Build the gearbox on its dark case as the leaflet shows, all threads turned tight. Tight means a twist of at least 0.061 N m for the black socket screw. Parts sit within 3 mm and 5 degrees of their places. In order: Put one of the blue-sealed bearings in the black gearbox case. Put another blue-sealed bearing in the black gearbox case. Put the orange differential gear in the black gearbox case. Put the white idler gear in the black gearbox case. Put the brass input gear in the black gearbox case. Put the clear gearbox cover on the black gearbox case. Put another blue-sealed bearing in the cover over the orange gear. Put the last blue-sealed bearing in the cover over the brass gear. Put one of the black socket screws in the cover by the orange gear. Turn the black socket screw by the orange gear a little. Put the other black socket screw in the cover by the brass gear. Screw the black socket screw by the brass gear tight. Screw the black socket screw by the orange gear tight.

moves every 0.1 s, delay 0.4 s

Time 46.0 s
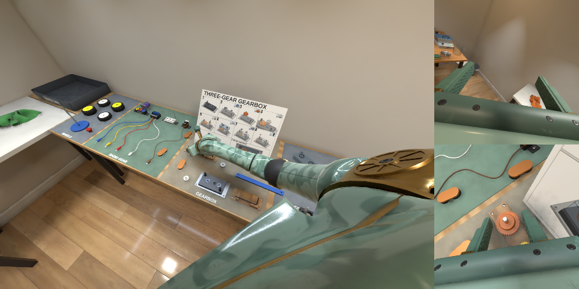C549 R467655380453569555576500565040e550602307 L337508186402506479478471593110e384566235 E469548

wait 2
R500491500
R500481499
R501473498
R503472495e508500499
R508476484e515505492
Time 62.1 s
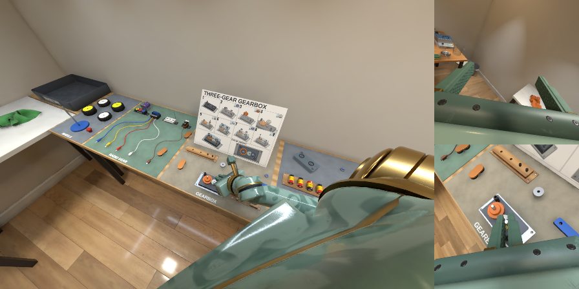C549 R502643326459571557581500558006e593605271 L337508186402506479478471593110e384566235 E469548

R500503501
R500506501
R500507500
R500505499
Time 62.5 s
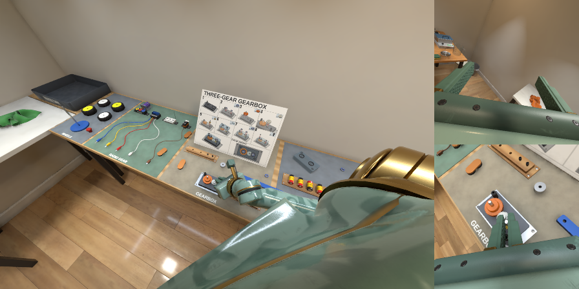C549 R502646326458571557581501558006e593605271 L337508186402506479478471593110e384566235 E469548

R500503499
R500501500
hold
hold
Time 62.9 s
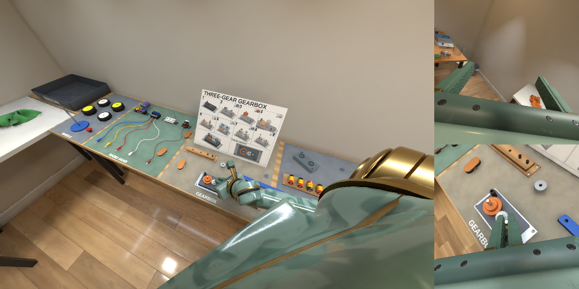C549 R502648326458571557581501558006e593605271 L337508186402506479478471593110e384566235 E469548

R500500500500500500513
hold
hold
hold
R501496499
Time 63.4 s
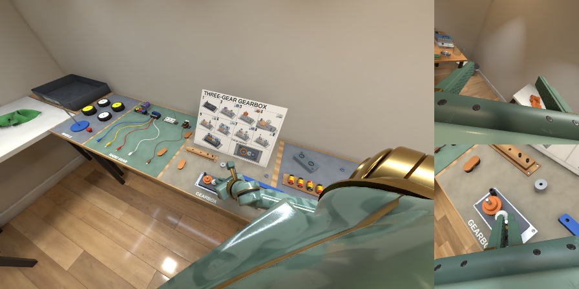C549 R502649326458571557581501558010e593605271 L337508186402506479478471593110e384566235 E469548

R501489499
R506483500500502499503
R515480502500505499500
R529485502498510499504e512493488
R542493502497515498500e516491480
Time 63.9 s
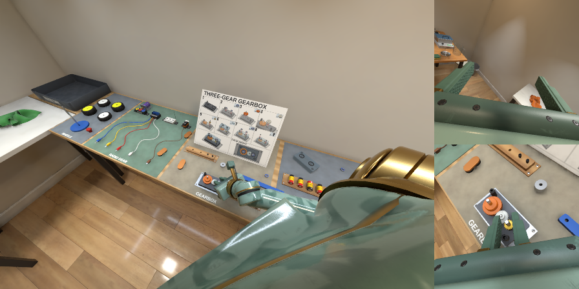C549 R502648326458571557581501558019e593605271 L337508186402506479478471593110e384566235 E469548

R550498502496518498505e518488478
R553500503496519498500e518487478
R553501503496519498504e517486479
R554502502495520498500e515485479
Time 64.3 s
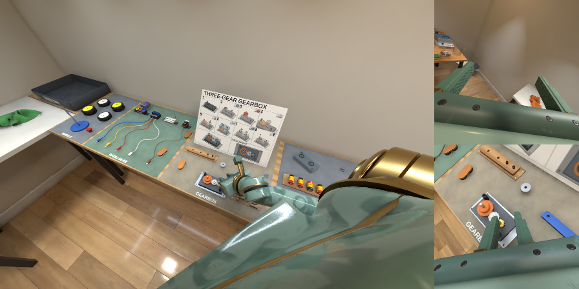C549 R511641326466572560587501549027e597603269 L337508186402506479478471593110e384566235 E469548

R553501502495520498505e514485480
R553501501496519498500e512485481
R552501501496519499505e511486481
R550501501495519500500e508488483
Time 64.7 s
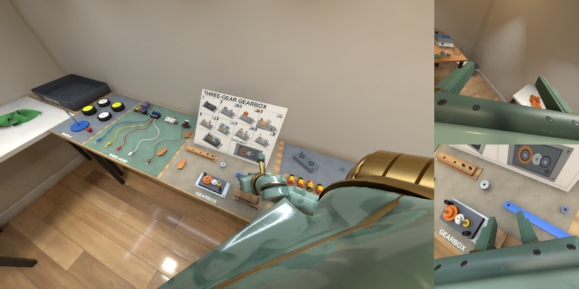C549 R533641327484577562597501525036e605597260 L337508186402506479478471593110e384566235 E469548

R547501502495520500503
R544501502496520500500
R539501503496519500504
R534501504495519500500
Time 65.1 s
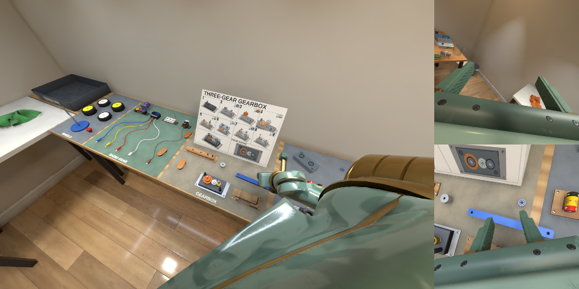C549 R555641327501581559600501497046e611590252 L337508186402506479478471593110e384566235 E469548

R531501504495519501503
R528501504496519501500
R526500504496519502504e490512501
R524500505496519502500e489514504
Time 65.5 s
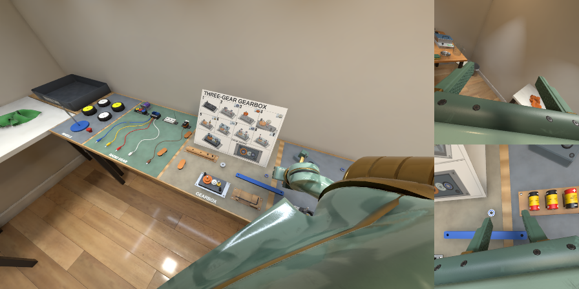C549 R572642328516585551595501470053e612588247 L337508186402506479478471593110e384566235 E469548

R522500505496519502503e489513507
R520500506496519502500e489513511
R519500506497518503500
R517501506497518503500
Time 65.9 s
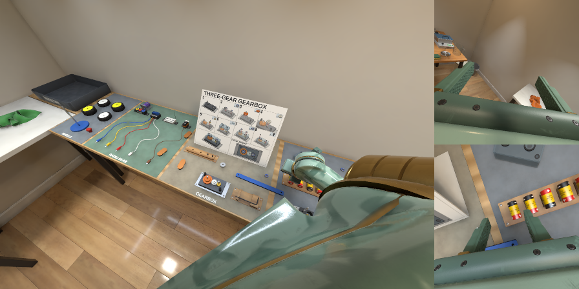C549 R584642330526588539583501444060e609591247 L337508186402506479478471593110e384566235 E469548

R515501506497519503505
R514500506497519503500
R513500507498518503503
R512500507498518504500
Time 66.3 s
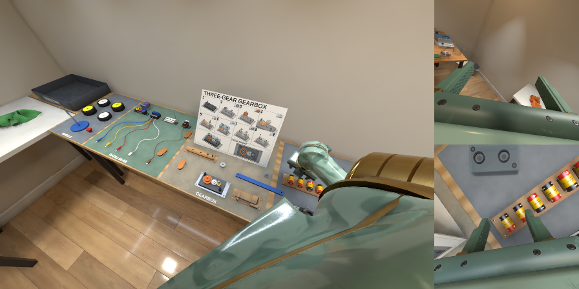C549 R593642333531591527565501424063e605596251 L337508186402506479478471593110e384566235 E469548

R511500507498519504503e488510517
R510500507498519504500e487509517
R509500508499518504500e489507517
R509499508499518504500
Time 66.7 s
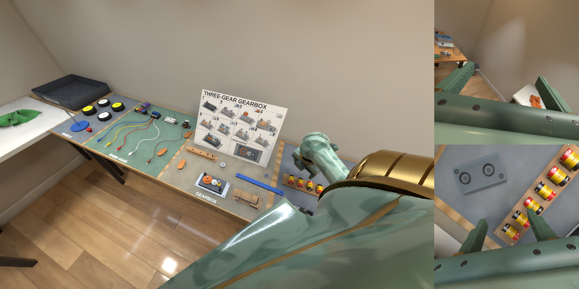C549 R598642335532594515542500409071e601600257 L337508186402506479478471593110e384566235 E469548

R508500508500518504504
R507500509500519504500
R507500509500519504503
R507499509500518504500
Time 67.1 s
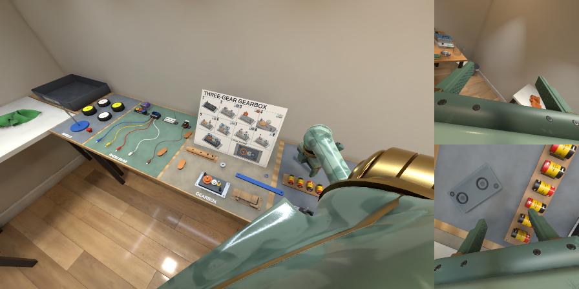C549 R603642338528596504515500401074e596604264 L337508186402506479478471593110e384566235 E469548

R507499509501518504500
R507500509501519504500
R507500509501519505505
R506499509502518504500e494500514
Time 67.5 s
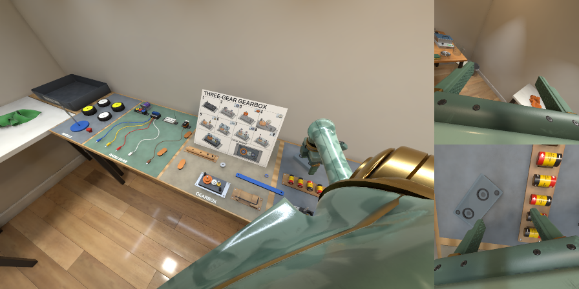C549 R606643342522598497487500401081e593605272 L337508186402506479478471593110e384566235 E469548

R506499509502518504500e494500513
R506500509502518504500e496498512
R507500510503519503504e497497511
R507500510503518503500
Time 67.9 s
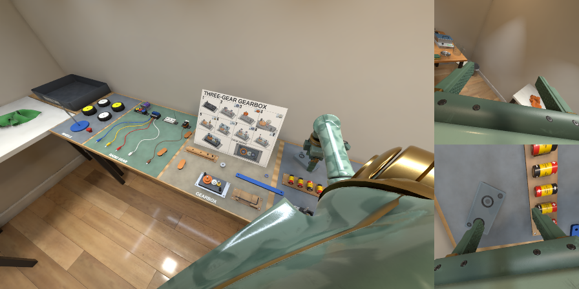C549 R609643346514599494460499408086e591604279 L337508186402506479478471593110e384566235 E469548

R507501510503518503503
R507502510503518503500
R507504511504518502500
R507506510504517502500
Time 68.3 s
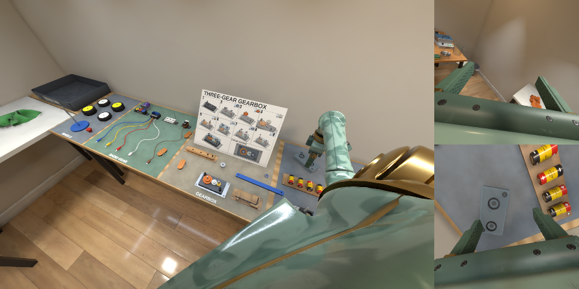C549 R611643350506600494437500423090e589604284 L337508186402506479478471593110e384566235 E469548

R505510507503513502500
R502515503
R501514501501502500503
R500508499
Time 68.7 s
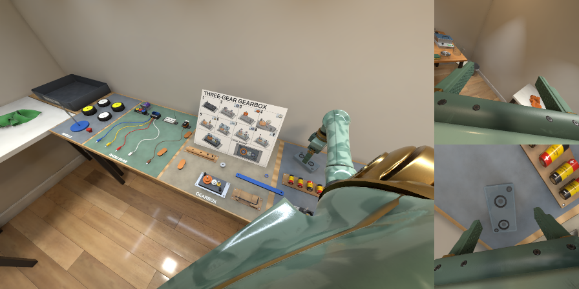C549 R615644355501600498418500442093e589602288 L337508186402506479478471593110e384566235 E469548

hold
hold
hold
hold
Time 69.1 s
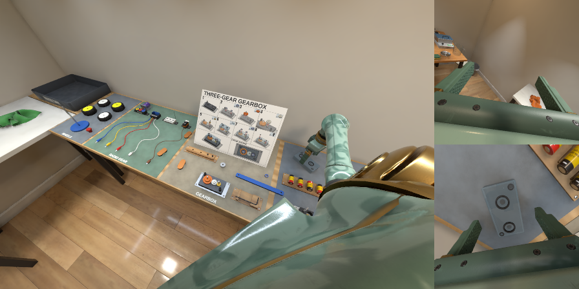C549 R616650356500600500413500450096e589602289 L337508186402506479478471593110e384566235 E469548

hold
R501505501500500500481
R502512501
R502515501
R501515500
R500512500
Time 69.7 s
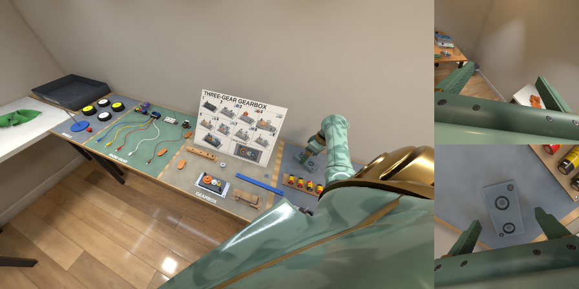C549 R615650356500600500413500450096e589602288 L337508186402506479478471593110e384566235 E469548

R500509500
R500504500
hold
hold
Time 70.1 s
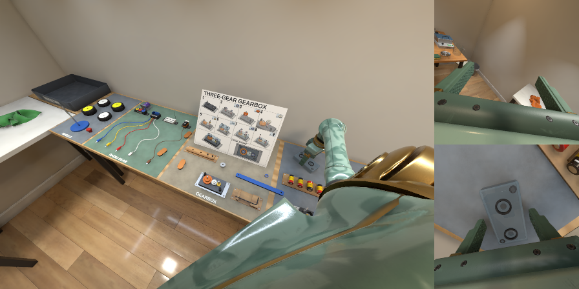C549 R616656356500600500414500450077e590602288 L337508186402506479478471593110e384566235 E469548

hold
R500500500500500500473
hold
hold
hold
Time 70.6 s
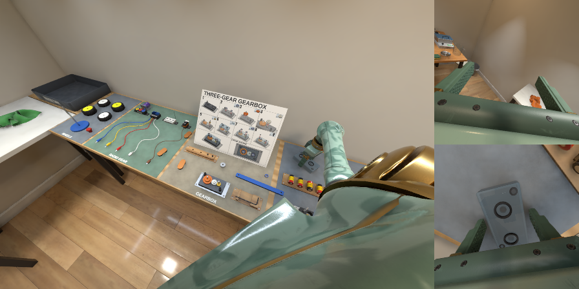C549 R616658356500600500414500450077e590602288 L337508186402506479478471593110e384566235 E469548

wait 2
R500492500
R500483500
R500478499
R500477499
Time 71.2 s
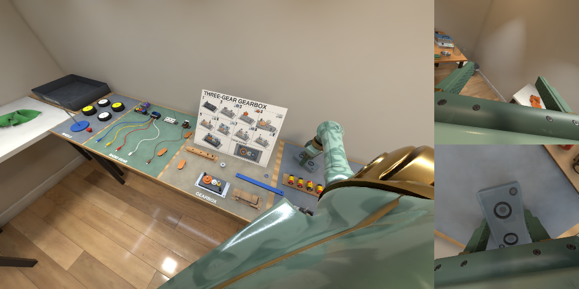C549 R616658356500600500414500450058e590602288 L337508186402506479478471593110e384566235 E469548

R500476500
R501476500
R501479500
R500482500e497499506
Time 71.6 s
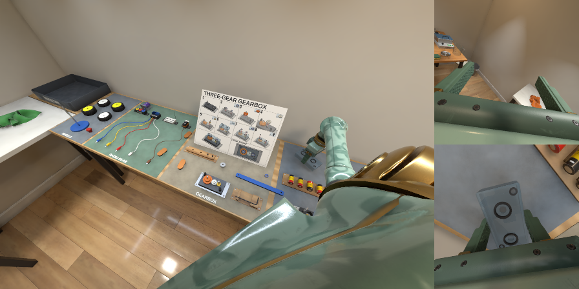C549 R616651356500600501413500450058e590602288 L337508186402506479478471593110e384566235 E469548

R500489500e496500505
hold
hold
hold
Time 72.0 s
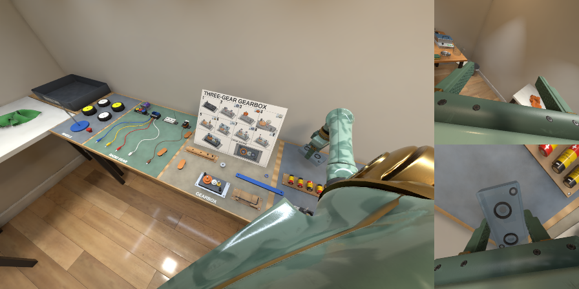C549 R616642356500600501413500450058e590601289 L337508186402506479478471593110e384566235 E469548

R500499500
Re516493493
Re532485486
Re538479485
R500500498e538474487
